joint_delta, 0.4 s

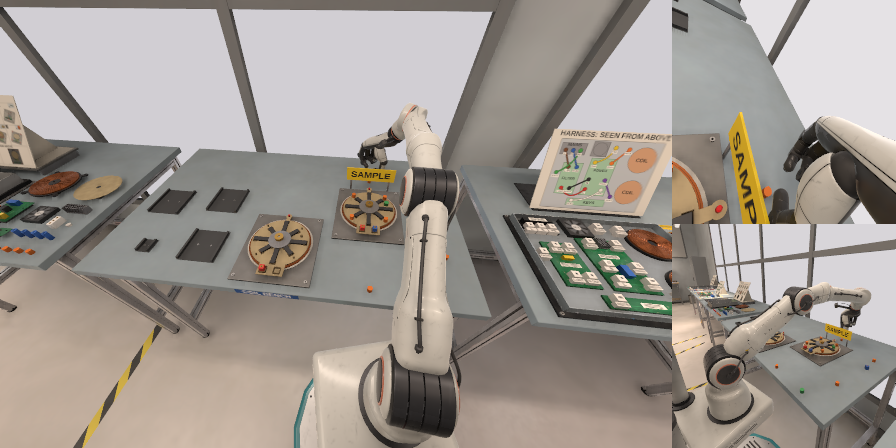R joints 17 52 46 11 71 -78, 845 -128 63, -1 0 -100, 86 51 -1, 15, tips 24 41 154, 25 93 156, 9 62 106, -14 57 94, -30 55 85. Torso joints 424. Base. Head -8 47. Camera 22 144 631, 68 -10 -73, -14 -99 0

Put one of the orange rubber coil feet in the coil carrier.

R501508524525463488499t500500500i500500500m500500500r500500500l500500500 B500500500 E501500
